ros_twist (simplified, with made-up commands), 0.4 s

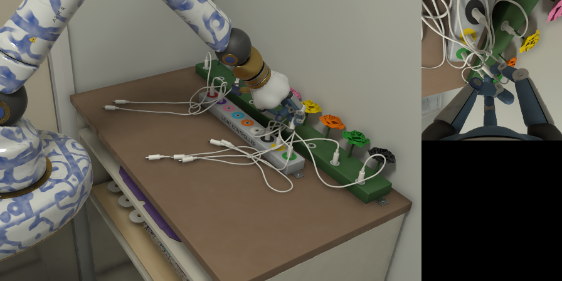R 658 -145 964, 62 -14 -77, 77 -2 63, 18, tips 0 28 102, 11 -2 144, -11 -1 144. Base. Camera -67 -922 1585, 45 70 -55, 85 -52 4

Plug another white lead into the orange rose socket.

twist: {linear: {x: 0.104, y: -0.028, z: -0.054}, angular: {x: 0.11, y: -0.53, z: -0.07}}
gripper: {position: 0.003}
thumb: {thumb_x: 0.000, thumb_y: 0.000, thumb_z: 0.000}
index: {index_x: 0.000, index_y: 0.000, index_z: 0.000}
middle: {middle_x: 0.000, middle_y: 0.000, middle_z: 0.000}
cmd_vel: {linear: {x: 0.000, y: 0.000}, angular: {z: 0.000}}
